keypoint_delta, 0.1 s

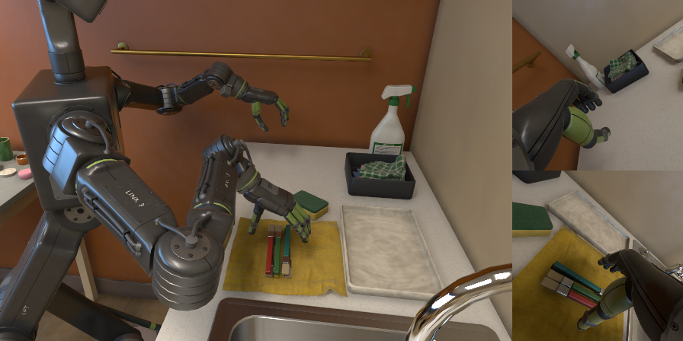R 51 511 697, 6 100 0, 99 -6 -11, 96, tips 15 -12 123, 21 105 124, 4 106 125, -13 106 122, -28 103 103. L 58 416 1112, 35 94 0, -94 35 1, 41, tips 15 -19 124, 21 -75 125, 4 -75 125, -13 -76 122, -28 -77 109. Base. Camera 1483, 0 46 89, 100 0 0

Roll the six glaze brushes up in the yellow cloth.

R500500501t501500500i500500500m500500500r500501500l500501500 L500500501496502501504499500t500500500i500500500m500500500r500500500l500500500 B499498488
